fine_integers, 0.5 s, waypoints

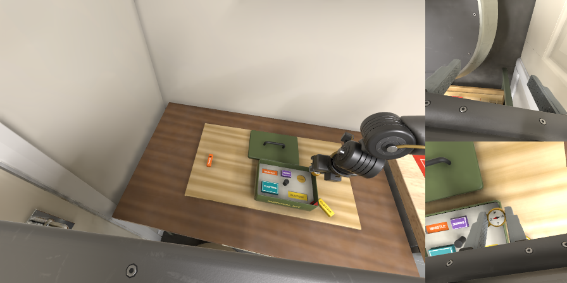R 457 -319 928, 34 -2 -94, -8 -100 0, 29. L 72 274 425, 9 0 -100, 21 98 2, 110. Camera 122 8 1520, 57 7 -82, 12 -99 0
45706,-31879,92785,30821,-1218,5385,2904,7181,27400,42503,3280,30320,97,11000

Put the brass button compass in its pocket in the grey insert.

43907,-28416,91697,30829,-1236,5326,2696,7157,27439,42483,3269,30327,95,11000
